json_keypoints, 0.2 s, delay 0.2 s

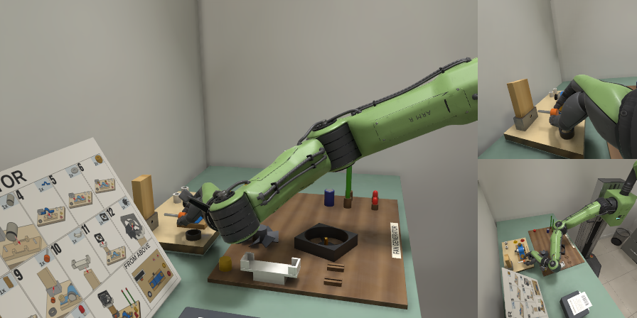R 218 -758 73, -17 -78 -61, -92 -9 38, 6, tips 16 31 124, 16 59 126, 7 44 65, -10 42 58. Base. Camera 962 -307 428, -88 -39 -27, -39 92 -3
{"arm": {"points": [239.1, -665.1, 145.9, 230.2, -757.1, 68.3, 206.2, -759.4, 78.1], "thumb": [15.7, 30.8, 123.9], "index": [15.8, 59.2, 125.5], "middle": [6.5, 44.5, 65.1], "ring": [-10.2, 41.9, 57.8]}, "base": [0.0, 0.0, 0.000]}

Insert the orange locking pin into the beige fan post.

{"arm": {"points": [230.0, -695.1, 129.4, 221.0, -783.2, 47.8, 202.3, -785.2, 54.6], "thumb": [16.5, 37.2, 122.2], "index": [16.7, 52.6, 123.5], "middle": [6.5, 44.5, 66.1], "ring": [-10.2, 41.9, 58.8]}}
